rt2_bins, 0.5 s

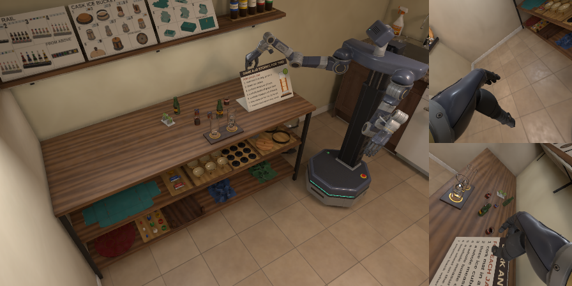R 600 -559 312, 0 -8 -100, 95 -30 2, 22, tips 15 21 124, 16 73 125, 6 43 75, -10 40 66, -21 39 59. L 378 311 64, 1 -4 -100, -100 4 -1, 96, tips 15 12 123, 21 -106 124, 4 -106 125, -13 -107 122, -28 -104 102. Base. Camera 1898 835 1328, -42 -61 -67, -81 59 -3

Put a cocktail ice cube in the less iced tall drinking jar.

0 128 128 128 128 128 128 196 128 128 128 128 128 128 128 128 128 128 128 128 128 128 128 128 128 128 128 128 128 0 128 128 128 128 128 128 128 128 128 128 128 128 128 128 128 85 113 131
